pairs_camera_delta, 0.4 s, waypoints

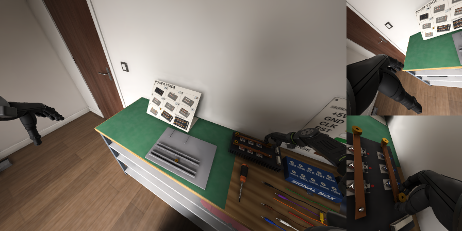R 579 174 694, 0 76 65, -25 -63 73, 24, tips 12 21 105, 20 58 105, 5 58 105, -8 34 55, -18 33 50. L -377 40 352, 0 76 65, 13 64 -75, 81, tips 13 10 103, 18 -89 104, 3 -90 105, -11 -90 102, -24 -88 86. Base. Camera 664, 0 -76 -65

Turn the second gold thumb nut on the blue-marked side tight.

R: position x=+0 y=+0 z=+0 rotation rx=-0.1 ry=+0.1 rz=-0.2 grip=-10 thumb thumb_x=+1 thumb_y=+6 thumb_z=+0 index index_x=+0 index_y=-4 index_z=+0 middle middle_x=+0 middle_y=-5 middle_z=+0 ring ring_x=+0 ring_y=+0 ring_z=-1 little little_x=-1 little_y=+0 little_z=+0 | L: position x=+0 y=+0 z=+0 rotation rx=+0.0 ry=+0.0 rz=+0.0 | base forward=+0 left=+0 turn_left=+0.0
